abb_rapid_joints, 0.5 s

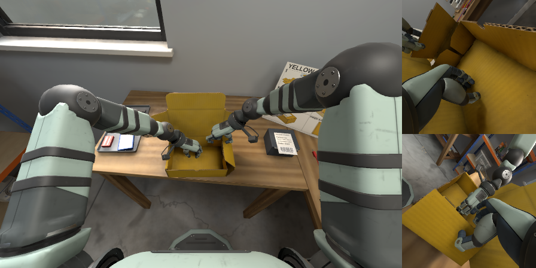R joints 133 0 -1 99 -41 -27 -67, 477 -76 120, 1 -3 -100, 2 100 -3, 29, tips 13 10 91, 13 68 91, 5 36 62, -8 34 55. L joints 114 10 20 94 -16 -19 -83, 479 38 15, 2 -1 -100, -4 100 -1, 21, tips 12 -23 104, 17 -56 105, 3 -56 105, -10 -57 102. Torso joints 746. Base. Head 0 52. Camera 126 0 623, 62 0 -78, 0 -100 0
T_ROB_R: MoveAbsJ [133.4,-0.5,-0.8,98.7,-41.1,-26.5,-67.3], vmax, fine, tool0;
T_ROB_R: g_MoveTo 29.4;
T_ROB_R: Set_thumb [13.4,10.3,90.6];
T_ROB_R: Set_index [12.9,68.3,91.3];
T_ROB_R: Set_middle [5.4,36.4,62.2];
T_ROB_R: Set_ring [-8.4,34.0,55.2];
T_ROB_L: MoveAbsJ [114.2,9.6,20.0,94.1,-16.2,-18.6,-83.3], vmax, fine, tool0;
T_ROB_L: g_MoveTo 20.7;
T_ROB_L: Set_thumb [12.3,-22.6,104.5];
T_ROB_L: Set_index [17.5,-55.8,105.5];
T_ROB_L: Set_middle [3.2,-56.0,105.2];
T_ROB_L: Set_ring [-10.1,-56.6,102.5];
Set_torso [746.4];
Set_base [0.0,0.0,0.0];
Set_head [-0.1,51.6];

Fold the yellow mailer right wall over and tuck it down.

T_ROB_R: MoveAbsJ [134.1,0.7,-2.3,98.2,-41.4,-28.6,-68.1], vmax, fine, tool0;
T_ROB_R: Set_thumb [12.4,10.3,90.6];
T_ROB_R: Set_index [12.7,68.1,91.2];
T_ROB_R: Set_middle [5.5,36.2,61.8];
T_ROB_R: Set_ring [-8.4,34.0,55.0];
T_ROB_L: MoveAbsJ [112.5,9.5,19.8,93.1,-16.4,-18.4,-83.9], vmax, fine, tool0;
T_ROB_L: g_MoveTo 5.3;
T_ROB_L: Set_thumb [12.3,-29.1,103.4];
T_ROB_L: Set_index [17.0,-54.8,105.4];
T_ROB_L: Set_middle [3.3,-55.2,105.2];
Set_torso [745.6];
Set_base [0.0,0.1,0.0];
